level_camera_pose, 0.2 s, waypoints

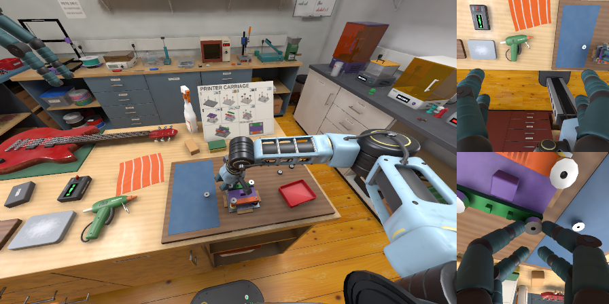R 0 496 333, -16 96 25, -84 1 -55, 17, tips 19 -16 131, 19 17 131, -19 14 130, -19 -13 130. L -372 98 282, 0 100 0, 98 0 17, 112, tips 19 66 131, 19 -66 131, -19 -66 131, -19 66 131. Base. Head -10 45. Camera 1449, 0 71 70, 100 0 0
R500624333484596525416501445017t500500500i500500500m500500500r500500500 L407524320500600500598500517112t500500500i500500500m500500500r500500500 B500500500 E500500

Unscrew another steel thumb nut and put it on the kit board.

R499624332475596514452500412000t500515494i500480491m500484492r500517492
